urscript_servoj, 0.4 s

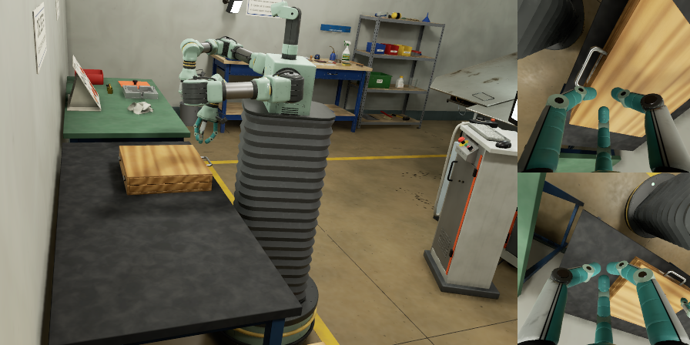R joints 103 57 -98 114 -117 109 98, 442 -288 252, 0 1 -100, -25 97 0, 12, tips 0 -14 146, 12 7 147, -12 7 147. L joints 86 19 -97 131 -144 114 150, 364 50 161, 18 5 -98, 26 96 10, 27, tips 0 21 147, 18 -10 147, -20 -11 147. Torso joints 476. Base. Camera 383 1931 761, -14 -92 -36, -99 11 10
servoj([1.7959, 0.9901, -1.7088, 1.9976, -2.0481, 1.8950, 1.7102]) # right
rq_move(234) # right
set_thumb([0.000, -0.014, 0.146]) # right
set_index([0.012, 0.007, 0.147]) # right
set_middle([-0.012, 0.007, 0.147]) # right
servoj([1.5077, 0.3324, -1.6872, 2.2912, -2.5186, 1.9878, 2.6127]) # left
rq_move(206) # left
set_thumb([0.000, 0.021, 0.147]) # left
set_index([0.018, -0.010, 0.147]) # left
set_middle([-0.020, -0.011, 0.147]) # left
set_torso([0.476])
set_base([0.000, 0.000, 0.0000])

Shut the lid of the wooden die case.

servoj([1.7956, 0.9910, -1.7086, 1.9968, -2.0471, 1.8946, 1.7090]) # right
rq_move(233) # right
set_thumb([0.000, -0.013, 0.147]) # right
set_index([0.013, 0.007, 0.147]) # right
servoj([1.5199, 0.3359, -1.6763, 2.2848, -2.5026, 1.9908, 2.5993]) # left
rq_move(205) # left
set_base([0.000, 0.000, 0.0002])
